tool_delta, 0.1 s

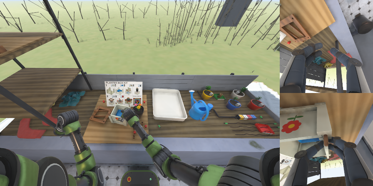R -176 791 439, -51 86 7, -22 -5 -97, 2, tips 0 -11 144, 12 8 146, -12 9 147. L -499 674 277, -26 91 31, -67 6 -74, 20, tips 0 19 145, 12 -18 147, -12 -18 147. Base. Head 0 46. Camera 928, 0 72 70, 100 0 0

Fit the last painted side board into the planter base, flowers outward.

R508500514500500500498t500516493i500486494m500484493 L500500500500500500501t500501500i500500500m500500500 B500500500
